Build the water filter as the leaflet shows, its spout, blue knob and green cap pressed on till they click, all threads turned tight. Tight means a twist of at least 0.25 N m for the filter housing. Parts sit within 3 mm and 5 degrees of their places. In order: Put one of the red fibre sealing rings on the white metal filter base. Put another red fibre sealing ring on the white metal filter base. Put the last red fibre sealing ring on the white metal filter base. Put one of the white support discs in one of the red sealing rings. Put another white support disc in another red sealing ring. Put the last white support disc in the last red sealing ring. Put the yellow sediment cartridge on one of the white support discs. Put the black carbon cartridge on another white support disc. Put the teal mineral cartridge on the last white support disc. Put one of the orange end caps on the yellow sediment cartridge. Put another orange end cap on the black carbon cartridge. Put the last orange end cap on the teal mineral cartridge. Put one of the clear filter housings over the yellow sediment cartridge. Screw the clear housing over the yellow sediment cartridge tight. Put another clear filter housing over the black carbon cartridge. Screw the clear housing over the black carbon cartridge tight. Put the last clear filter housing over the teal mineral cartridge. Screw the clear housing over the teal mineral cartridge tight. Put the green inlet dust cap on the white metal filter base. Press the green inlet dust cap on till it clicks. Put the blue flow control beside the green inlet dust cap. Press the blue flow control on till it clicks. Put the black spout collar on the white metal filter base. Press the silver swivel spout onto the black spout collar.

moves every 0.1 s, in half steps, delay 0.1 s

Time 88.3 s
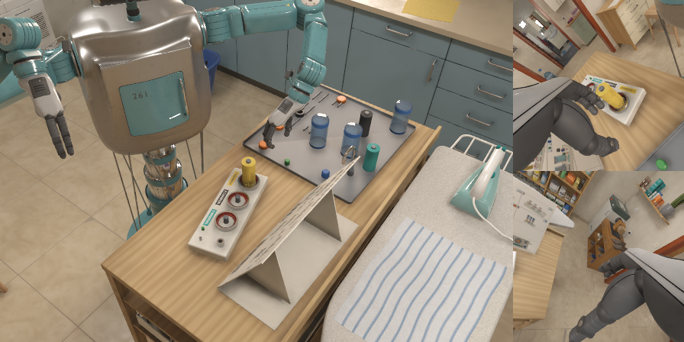C546 R395673452500600500542500409096t515488623i521606624m504606625e331673477 L521742527499600500571501570054t515488625i524419626m506419626e544685612

L591504559500472498500
L591504559500472498500e473526558
L591504559500472500500e477526549
L591504557500472500500e479524539
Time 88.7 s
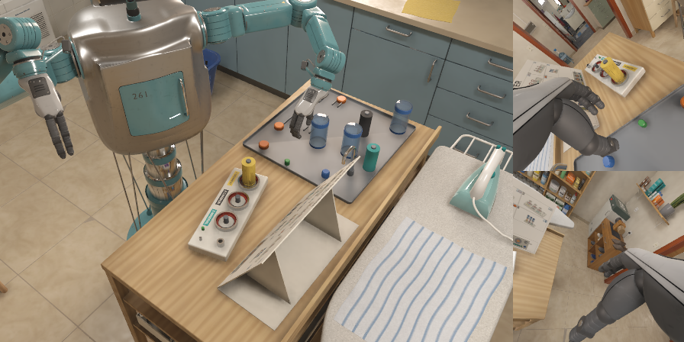C546 R395673452500600500542500409096t515488623i521606624m504606625e331673477 L541743540500600500555500583054t515488625i524419626m506419626e540690626

L591504559502472498500e482518531
L591504559502472498500e483514527
L591504559500472498500
L591504557500472498500
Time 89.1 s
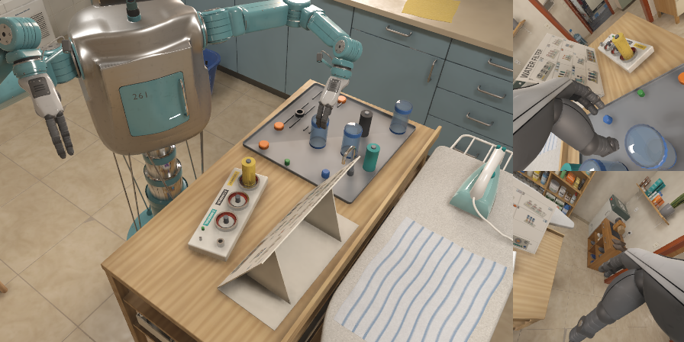C546 R395673452500600500542500409096t515488623i521606624m504606625e331673477 L560744552499600500537500593054t515488625i524419626m506419626e536695633

L591504559500472498500
L591504559500472498500
L589506559500472500500
L589512557502472500500
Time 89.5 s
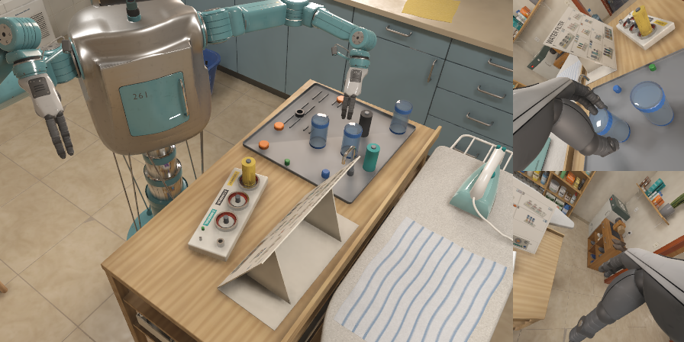C546 R396673452500600500542500409096t515488623i521606624m504606625e331673477 L579745565500600500518500598054t515488625i524419626m506419626e534695635

L584520554502472498500
L560532537500478498500e507502485
L533540520500486498500
L513528506500492498500
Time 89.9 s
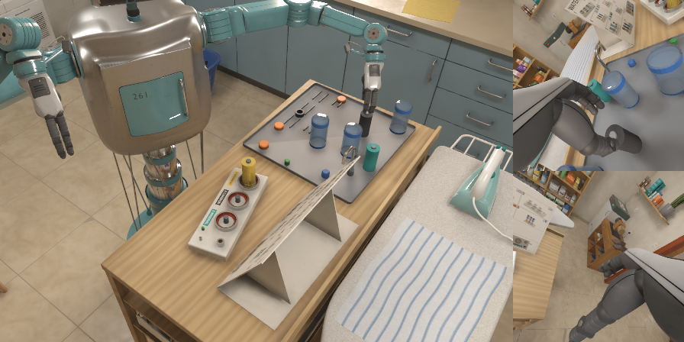C546 R396673452500600500542500409096t515488623i521606624m504606625e331673477 L595749575499600500499500600054t515488625i524419626m506419626e536694632

L504512503
hold
hold
hold
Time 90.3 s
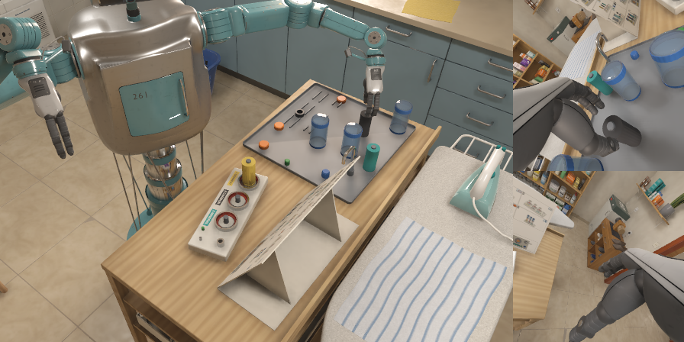C546 R395673452500600500542500409096t515488623i521606624m504606625e331673477 L597752576500600500495500600054t515488625i524419626m506419626e537694631

L500516500
L500530500500502500500
L500538500
L500536500
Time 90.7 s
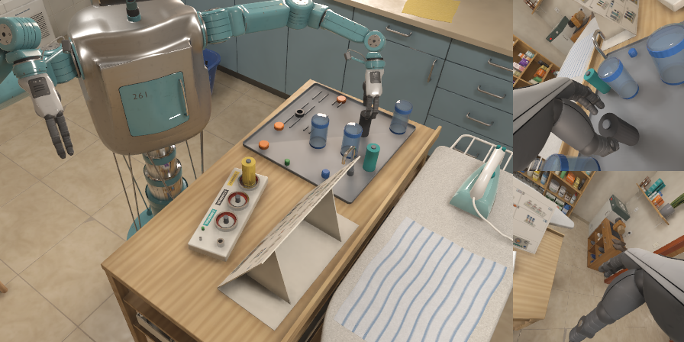C546 R395673452500600500542500409096t515488623i521606624m504606625e331673477 L597757576500600500496500600054t515488625i524419626m506419626e537694631

L500530500
L500522500
L500512500
hold
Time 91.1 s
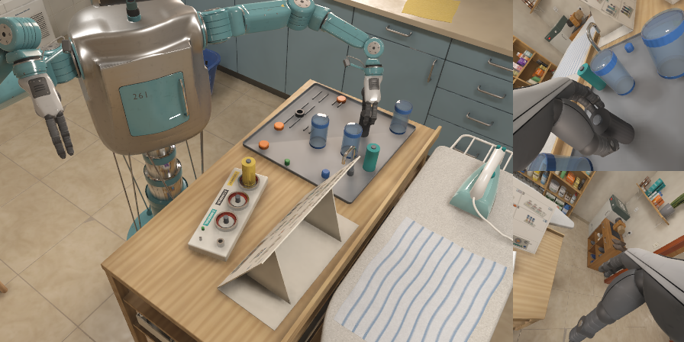C546 R396673452500600500542500409096t515488623i521606624m504606625e331673477 L597762576500600500496500600054t515488625i524419626m506419626e538694629

hold
Lt500495500i499503500m500504500
Lt500490500i499509500m500509500
Lt500487500i500513500m500513500
Lt500499499i500502499m500502499
Lt500494499i500502499m500503499
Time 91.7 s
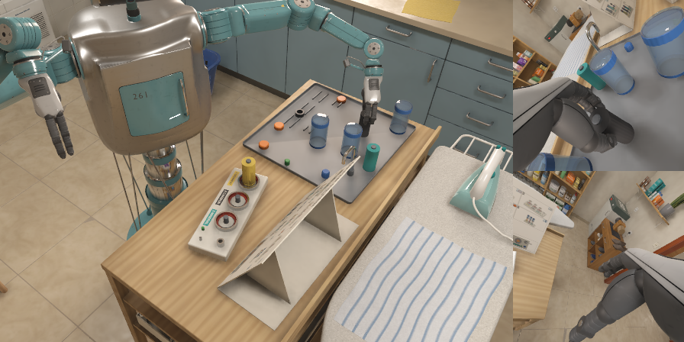C546 R396673452500600500542500409096t515488623i521606624m504606625e331673477 L597762576500600500496500600038t515480625i524427626m506427626e538694629

Lt501485496i499505498m500506497
Lt502478495i499510498m500511497
Li499510498
L500498500t501480495i499512498m499512496
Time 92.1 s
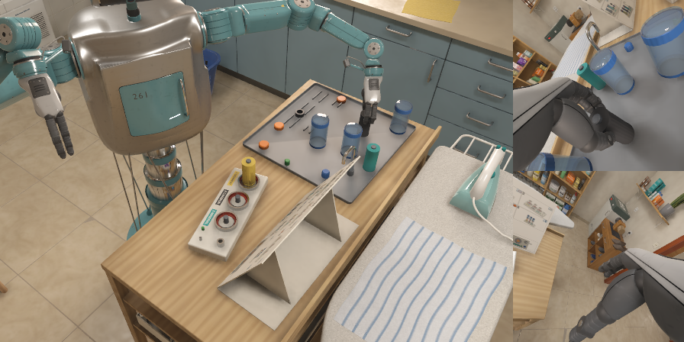C546 R396673452500600500542500409096t515488623i521606624m504606625e331673477 L597762576500600500496500600035t515477624i524427625m507428625e538694629

L500484500
L498464498500502500500
L493438495500508500500t502479495m500511497
L486416489500512500500
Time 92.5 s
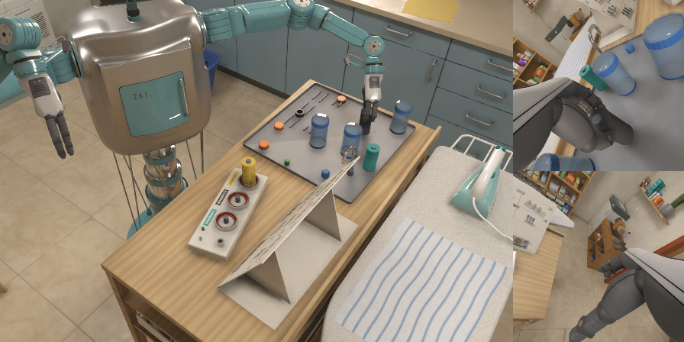C546 R396673452500600500542500409096t515488623i521606624m504606625e331673477 L597759576500600500497500600034t515478624i524429625m506429625e538694630

L473406479500514500500
L461406469502514502500
L447416458502514502500
L434428449500516500500
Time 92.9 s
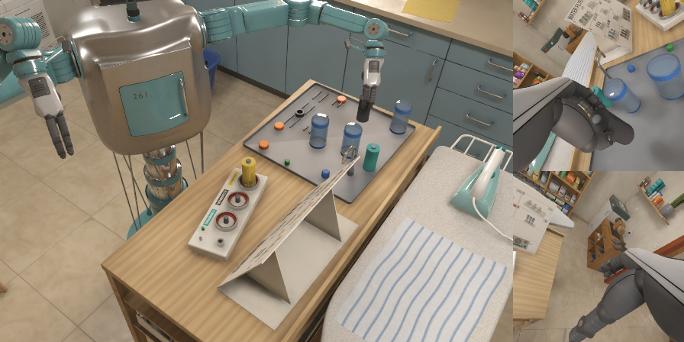C546 R396673452500600500542500409096t515488623i521606624m504606625e331673477 L592741572500600500506500600034t515478624i524429625m506429625e536693632

L425442442500516500500
L420452439500516502500
L416464434500516502500
L414472434498516502500
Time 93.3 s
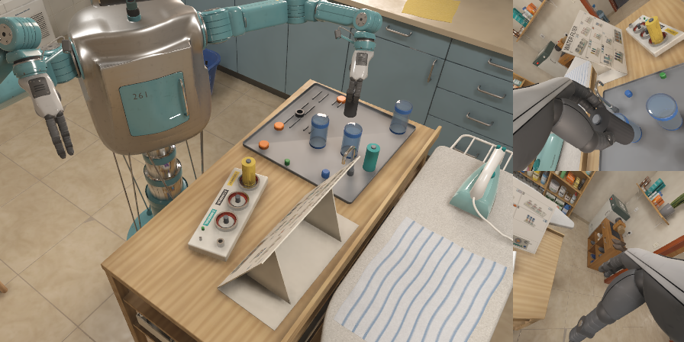C546 R395673452500600500542500409096t515488623i521606624m504606625e331673477 L577728560500600501517499599034t515478624i524429625m506429625e536692633

L415478432498516502500
L413482431500516502500
L413490431500514500500
L413494431500514500500
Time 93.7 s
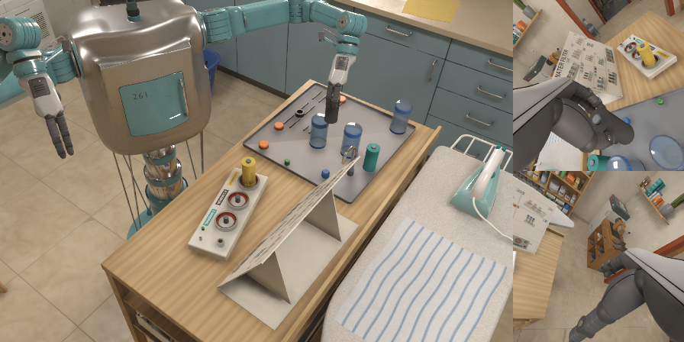C546 R396673452500600500542500409096t515488623i521606624m504606625e331673477 L559723546500600500528499596034t515478624i524429625m506429625e538690630

L411496431498516502500
L411498431498516502500
L413500431500516502500
L413500431500516500500
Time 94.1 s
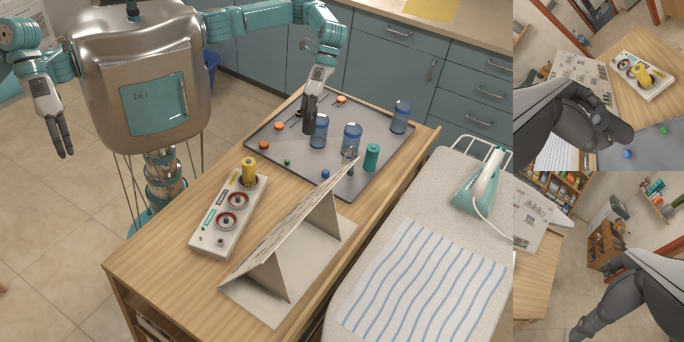C546 R396673452500600500542500409096t515488623i521606624m504606625e331673477 L540722532500600500539500592034t515478624i524429625m506429625e541687622

L413500431500516500500e515474430
Re497498504 L411500431498514502500e514468425
L413502431498514502500
L412508433500516500500
